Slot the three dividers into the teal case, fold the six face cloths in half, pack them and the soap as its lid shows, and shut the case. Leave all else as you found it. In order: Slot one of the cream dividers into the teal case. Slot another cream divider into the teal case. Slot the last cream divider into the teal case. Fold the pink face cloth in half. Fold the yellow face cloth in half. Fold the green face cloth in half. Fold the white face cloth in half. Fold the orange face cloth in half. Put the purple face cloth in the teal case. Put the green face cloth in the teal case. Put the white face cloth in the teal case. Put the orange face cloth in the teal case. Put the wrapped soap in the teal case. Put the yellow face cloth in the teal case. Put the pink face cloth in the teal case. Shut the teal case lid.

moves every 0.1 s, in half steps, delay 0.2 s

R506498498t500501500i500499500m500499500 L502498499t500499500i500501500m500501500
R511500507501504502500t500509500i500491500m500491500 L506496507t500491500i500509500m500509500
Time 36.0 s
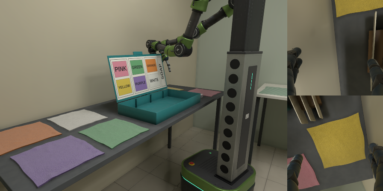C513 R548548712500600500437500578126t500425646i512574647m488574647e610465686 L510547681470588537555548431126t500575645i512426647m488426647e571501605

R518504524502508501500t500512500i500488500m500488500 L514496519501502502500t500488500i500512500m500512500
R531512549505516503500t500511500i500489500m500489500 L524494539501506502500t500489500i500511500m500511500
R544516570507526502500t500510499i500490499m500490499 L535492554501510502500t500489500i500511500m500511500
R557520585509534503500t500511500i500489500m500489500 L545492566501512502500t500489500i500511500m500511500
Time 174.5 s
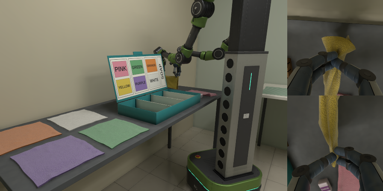C513 R578561706501600502565498576000t500494642i512507644m488508644e662510672 L544561734495600502565502576000t500501640i512496644m488493645e580517646

hold
hold
hold
hold
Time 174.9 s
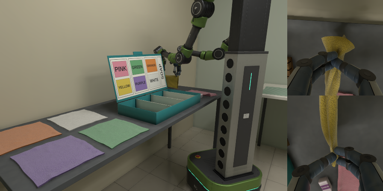C513 R578560706501600502565498576000t500494642i512507644m488508644e662510672 L544560734496600501565502576000t500501640i512496644m488493645e580517646

hold
hold
hold
hold
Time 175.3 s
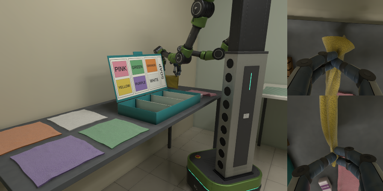C513 R578560706501600502565498576000t500494642i512507644m488508644e662510672 L544560734496600501565502576000t500501640i512496644m488493645e580517646

hold
hold
hold
hold
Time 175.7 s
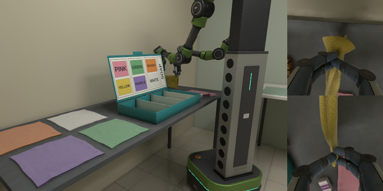C513 R578560706501600502565498576000t500494642i512507644m488508644e662510672 L544560734496600501565502576000t500501640i512496644m488493645e580517646

hold
hold
hold
hold
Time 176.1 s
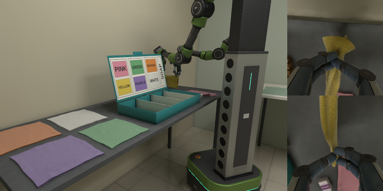C513 R578560706501600502565498576000t500494642i512507644m488508644e662510672 L544560734496600501565502576000t500501640i512496644m488493645e580517646

R506506498 L504504501
R510514499 L506512505
R516526504 L511524509
R520532511 L515532514
R524538516 L518536520
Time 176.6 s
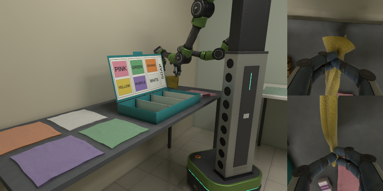C513 R578562706501600502565498576000t500494642i512507644m488508644e663510672 L545562734496600501565502576000t500501640i512496644m488493645e580517646

R525538520 L519536523
R527536521 L523532527
R528532525 L523530529
R528530525 L526528530
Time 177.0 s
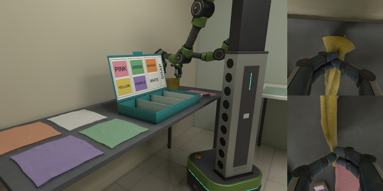C513 R582568709501600502565498576000t500494642i512507644m488508644e665511673 L548568737496600501565502576000t500501640i512496644m488493645e581516648

R527528527 L526528530
R527530527 L523528529
R527530527 L523528529
R529532527 L523528529
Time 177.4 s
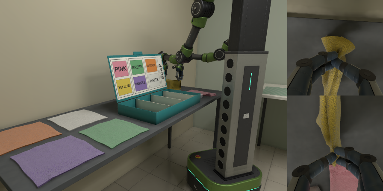C513 R586573714501600502565498576000t500494642i512507644m488508644e666511674 L552574743496600501565502576000t500501640i512497644m488493645e582515652

R529530527 L524528531
R529530527 L526528530
R527530527 L524528531
R527530527 L524528531
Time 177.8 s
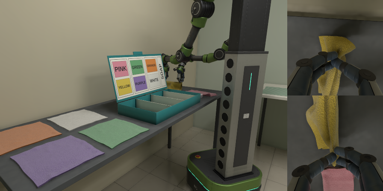C513 R590579719501600502565498576000t500494642i512507644m488508644e667511677 L556579748496600501565502576000t500501640i512497644m488493645e582512656

R529530527 L526528530
R529530527 L526526530
R529528527 L526526530
R529528529 L526524532
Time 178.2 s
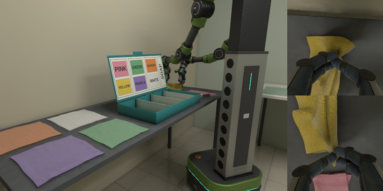C513 R594584724501600502565498576000t500494642i512507644m488508644e668510680 L560585753496600501565502576000t500501640i512497644m488493645e582509661

R529526529 L526522530
R526522524 L520516525
R520516517 L516512520
hold
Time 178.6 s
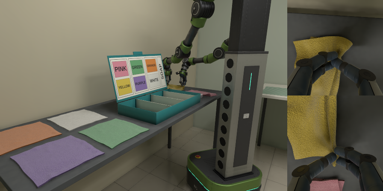C513 R598589730501600502565498576000t500494642i512507644m488508644e668508683 L564590758496600501565502576000t500501640i512497644m488493645e582504667

R507502502
hold
hold
hold
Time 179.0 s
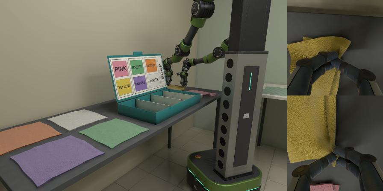C513 R600591732501600502565498576000t500494642i512507644m488508644e668508684 L566591760496600501565502576000t500501640i512497644m488493645e582503669

R506498498t500520488i500483492 L502496501t500483489
R506496500t500509494i500493496m500493496 L503494503t500494496i500505497m500509495
R509496502t500487502i500513501m500512501 L504492505t500517504i500484502m500488501
R509496502t500471504i500527503m500526503 L504492505t500529506i500476503m500476502
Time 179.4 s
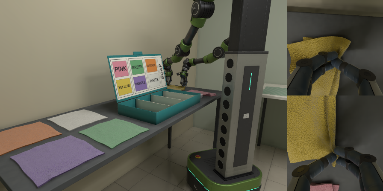C513 R600591732501600502565498576000t500494642i512507644m488508644e668508684 L566591760496600501565502576000t500501640i512496644m488493645e582502670

R507496502t500468504i500530502m500529502 L505494503t500535505i500470503m500472502
R505494503t500479502i500520501m500520501 L507494502
R505494503m500508500 L507494502t500512500i500488500
R505492503t500498500i500502500 L507492502
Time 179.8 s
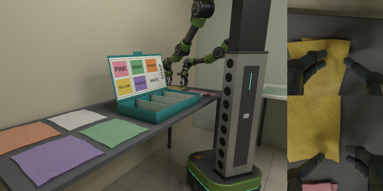C513 R601590732501600502565498576052t500465645i512534646m488534646e669508684 L566590761496600501565502576048t500534645i512469647m488468647e582502670

R505484503 L506484500t500501500
R502472501 L504472499
R504454499 L503454497
R503440495 L501438496
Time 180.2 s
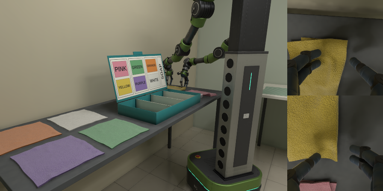C513 R601588733501600502565498576056t500463645i512536646m488536647e669508684 L567588762496600501565502576056t500537645i512464647m488464647e583502670

R505432490 L503432491
R509432483 L504430486
R515436473 L508436477
R519442465 L510438472
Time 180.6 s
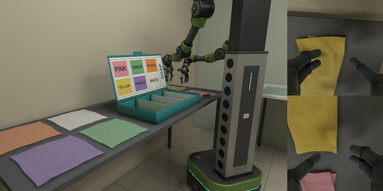C513 R602577732501600502565498576056t500463645i512536646m488536647e672511681 L567578761495600502565502576056t500537645i512464647m488464647e584507665

R522444460 L513444467
R523448458 L513448465
R522458462 L510458470
R516470470 L508470477
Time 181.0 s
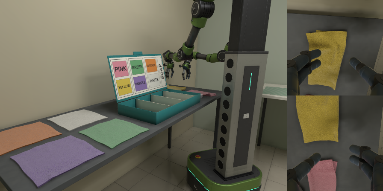C513 R605568726501600502565498576056t500463645i512536646m488536647e676515675 L569568756495600502565502576056t500537645i512464647m488464647e586511659

R509482483 L506482486
hold
hold
hold
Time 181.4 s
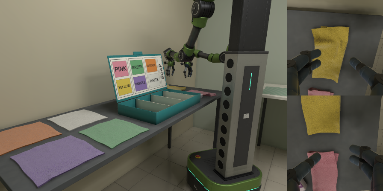C513 R607564722501600502565498576056t500463645i512536646m488536647e678517673 L569564753495600502565502576056t500537645i512464647m488464647e587513656

R509498481 L509498483
R516498462 L519496465
R529496435500502500500 L532496438500502500500
R538496416500504500500 L541494421500504500500
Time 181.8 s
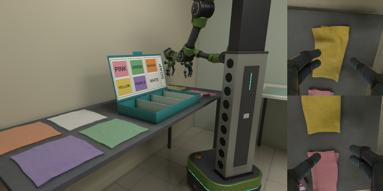C513 R608564720501600502565498576056t500463645i512536646m488536647e680518671 L570564751496600501565502576056t500537645i512464647m488464647e588515654

R542496404 L546494409499504498500
R544496401500504500500 L547494407498504499500
R544496401 L547496407
R542496402498504501500 L548498409498504499500
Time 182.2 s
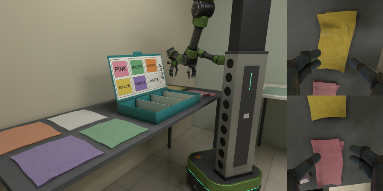C513 R613563707501600502566498575056t500463645i512536646m488536647e686522663 L577563739496600502567501575056t500537645i512464647m488464647e592520645

R542496402 L547496407
R542496402498504499500 L547496407498504499500
R544496401499504498500 L547496407498504499500
R544496401 L547496407
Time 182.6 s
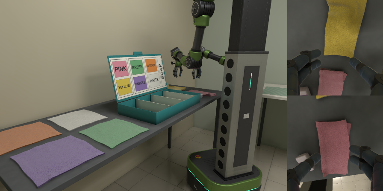C513 R621562688501600502568498573056t500463645i512536646m488536647e700527649 L586562721497600501568502573056t500537645i512464647m488464647e598526626

R544496401500504500500 L547496407497504497500
R544496401 L547496407
R542496402498504501500 L547496407498504499500
R541496405 L546496409498504499500
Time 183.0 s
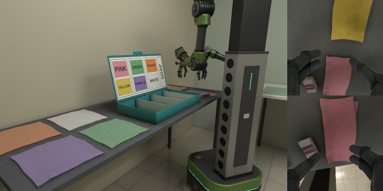C513 R629562671501600502570498571056t500463645i512536646m488536647e713527640 L594562705498600500570502572056t500537645i512464647m488464647e602527611

R535496421 L538496424
R528498440500502500500 L529496443
R516498464 L518498468
hold
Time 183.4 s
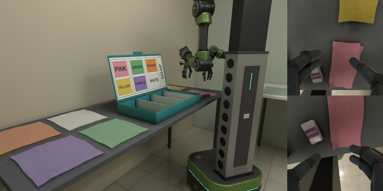C513 R635561656501600502571498571056t500463645i512536646m488536647e724526636 L601561691498600499571502570056t500537645i512464647m488464647e605526597

hold
R500500500
hold
hold
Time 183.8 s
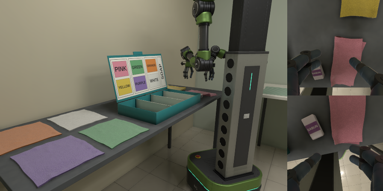C513 R636561654501600502571498570056t500463645i512536646m488536647e726525636 L602561689498600499571502570056t500537645i512464647m488464647e605526595

hold
R499500498
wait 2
B498502501
B490508504
B479517508
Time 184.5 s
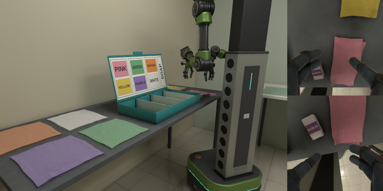C513 R636561654501600502571498570056t500463645i512536646m488536647e726525635 L602561689498600499571502570056t500537645i512464647m488464647e605526595

B468526513
B460533516
B454537518
B452539519
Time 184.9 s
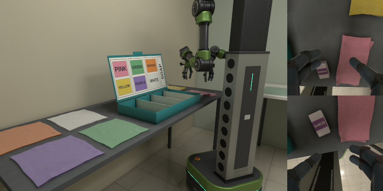C513 R630561643501600501569499572056t500463645i512536646m488536647e719525623 L595561676498600498569503572056t500537645i512464647m488464647e600526578

L501500502 B453538519
B456536518
B462531515
B471524512
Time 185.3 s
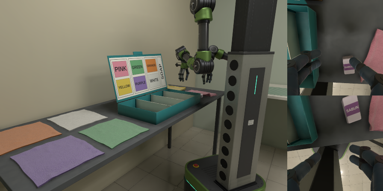C513 R618561615501600502565498576056t500463645i512536646m488536647e709525602 L581561647499600499565502576056t500537645i512464647m488464647e592526551

B482515508
B492507503
B497504500
R502502508 B497506500
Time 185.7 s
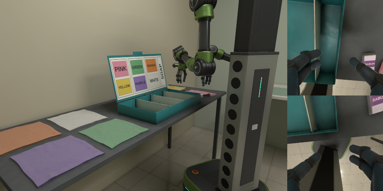C513 R613561600501600502563497578056t500463645i512536646m488536647e705525593 L575561630499600499562501578056t500537645i512464647m488464647e589526539

B495512500
B492519500
B489526499
B487531499
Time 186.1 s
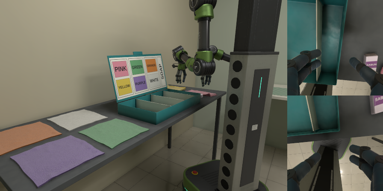C513 R611561599501600501563499578056t500463645i512536646m488536647e701525589 L573561630498600498563503578056t500537645i512464647m488464647e586526535

B485535500
B483539500
B481544499
B480548499
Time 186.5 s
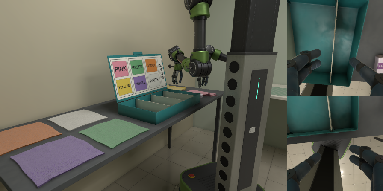C513 R600561587501600502563498578056t500463645i512536646m488536647e690525577 L563561618498600499563502578056t500537645i512464647m488464647e575526523

B478552500
B476556500
B475560499
B474562499
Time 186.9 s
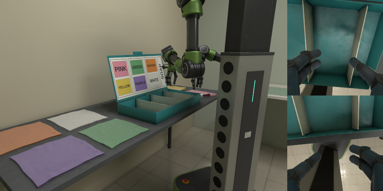C513 R585561571501600502563498578056t500463645i512536646m488536647e674525560 L548561602498600499563502578056t500537645i512464647m488464647e559526506

B473564499
B472566499
B471568499
B470569499
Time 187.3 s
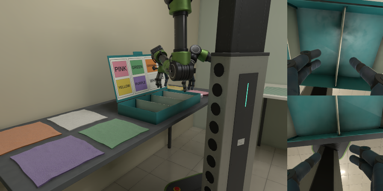C513 R568561552501600502563498578056t500463645i512536646m488536647e659525544 L530561583498600499563502578056t500537645i512464647m488464647e544526490

B470569499
B471569500
B471569500
B471568499
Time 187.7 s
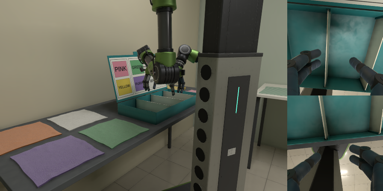C513 R543561526501600502563498577056t500463645i512536646m488536647e632525514 L506561557498600499563502577056t500537645i512464647m488464647e517526461

B471566499
B472564499
B474563499
B475560499
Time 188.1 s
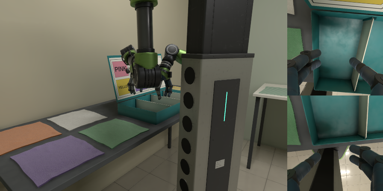C513 R522561503501600502564498577056t500463645i512536646m488536647e611525491 L485561534499600499563502577056t500537645i512464647m488464647e496526439

B476557500
B477553500
B479549499
B481545499
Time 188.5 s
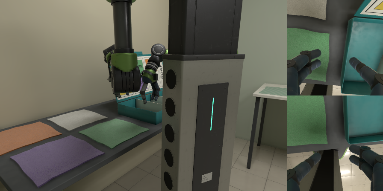C513 R503561483501600502564498577056t500463645i512536646m488536647e593525472 L466561514499600499563502577056t500537645i512464647m488464647e477526419

B483541500
B484536500
B486531499
B489526499
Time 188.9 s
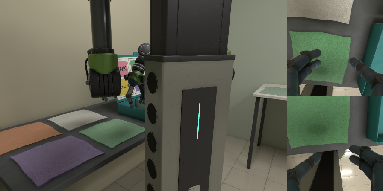C513 R489561468501600502564498577056t500463645i512536646m488536647e580525458 L452561500499600499564502577056t500537645i512464647m488464647e464526405

B492521500
B494515500
B496509500
hold
